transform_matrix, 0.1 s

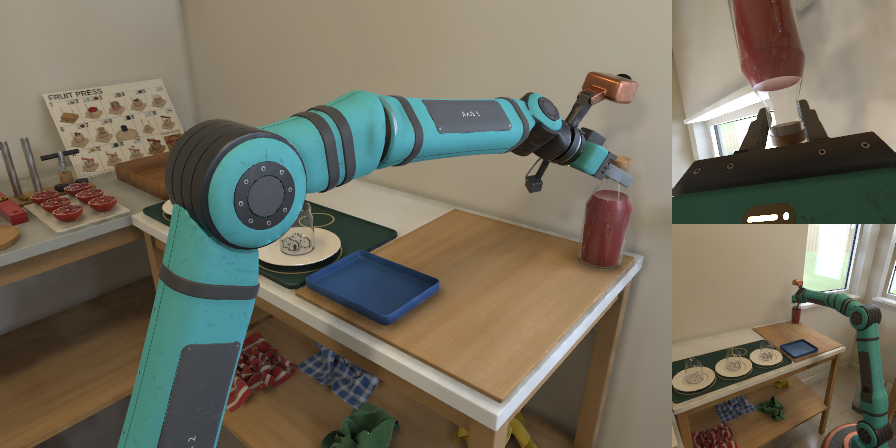R 960 -305 188, 67 -55 -50, 63 77 0, 41. Camera -60 -451 500, 72 57 -40, 61 -79 -4
matrix: -0.385 0.633 0.671 0.960 0.320 0.774 -0.547 -0.305 -0.866 0.004 -0.501 0.188; gripper: 0.041

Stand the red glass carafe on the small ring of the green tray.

matrix: -0.385 0.634 0.671 0.958 0.321 0.773 -0.546 -0.303 -0.865 0.005 -0.502 0.192; gripper: 0.032
